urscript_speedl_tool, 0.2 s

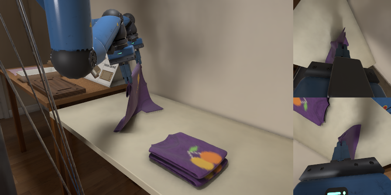R -66 213 796, 25 97 -2, -97 25 7, 4. L -40 212 1177, 26 97 -2, 96 -26 -6, 4. Base. Camera 1199, 0 34 94, 100 -1 0

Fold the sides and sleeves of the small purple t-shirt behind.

speedl(in_tool([-0.018, -0.133, -0.028, 0.29, -0.16, -0.46]), a=5) # right
rq_move(246) # right
speedl(in_tool([0.010, -0.046, -0.077, -0.32, 0.14, -0.47]), a=5) # left
rq_move(243) # left
set_base([0.000, 0.000, 0.00])
